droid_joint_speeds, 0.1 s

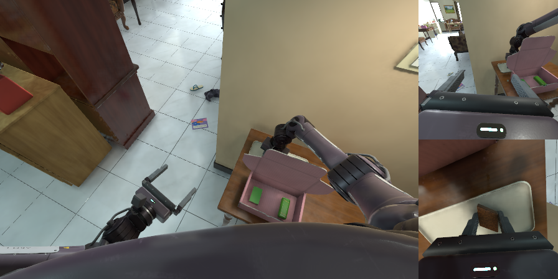R joints 34 29 -39 38 -56 -36 -68, 502 -346 800, 0 0 -100, 72 69 0, 43. L joints 41 60 -122 121 52 -5 -149, 351 63 1048, 70 -66 -25, -70 -71 -10, 110. Torso joints 925. Base. Camera 124 -9 1623, 53 -7 -84, -12 -99 0

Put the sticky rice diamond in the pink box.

[0.00, 0.00, 0.00, 0.00, 0.00, 0.00, 0.00, 0.63, 0.00, 0.00, 0.00, 0.00, 0.00, 0.00, 0.00, 0.00, 0.000, 0.000, 0.000, 0.00]
